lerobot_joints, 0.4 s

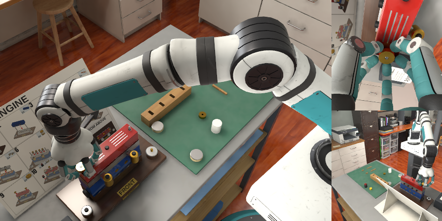R joints -47 44 74 0 63 -102, 505 477 186, 0 0 -100, -86 52 0, 31, tips 0 -23 146, 22 -8 147, 14 19 147, -14 19 147, -22 -8 146. Torso joints 757. Base. Camera 43 588 951, 47 -41 -78, -65 -76 1
{"j1.pos": -46.8, "j2.pos": 44.0, "j3.pos": 73.5, "j4.pos": 0.1, "j5.pos": 62.6, "j6.pos": -102.2, "grip.pos": 20, "thumb_x.pos": 0.0, "thumb_y.pos": -23.0, "thumb_z.pos": 146.3, "index_x.pos": 22.1, "index_y.pos": -7.5, "index_z.pos": 146.7, "middle_x.pos": 14.2, "middle_y.pos": 19.1, "middle_z.pos": 146.9, "ring_x.pos": -13.6, "ring_y.pos": 19.3, "ring_z.pos": 146.9, "little_x.pos": -21.7, "little_y.pos": -7.7, "little_z.pos": 146.4, "t1.pos": 757.3, "forward.pos": 0.0, "left.pos": 0.0, "turn_left.pos": 0.0}

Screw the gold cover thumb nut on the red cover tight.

{"j1.pos": -46.9, "j2.pos": 43.8, "j3.pos": 73.8, "j4.pos": -0.3, "j5.pos": 62.1, "j6.pos": -150.2, "grip.pos": 14, "thumb_x.pos": 0.0, "thumb_y.pos": -19.0, "thumb_z.pos": 146.3, "index_x.pos": 17.1, "index_y.pos": -5.5, "index_z.pos": 146.7, "middle_x.pos": 10.2, "middle_y.pos": 15.1, "middle_z.pos": 146.9, "ring_x.pos": -10.6, "ring_y.pos": 14.3, "ring_z.pos": 146.9, "little_x.pos": -17.7, "little_y.pos": -5.7, "little_z.pos": 146.4, "t1.pos": 757.3, "forward.pos": 0.0, "left.pos": 0.0, "turn_left.pos": 0.0}
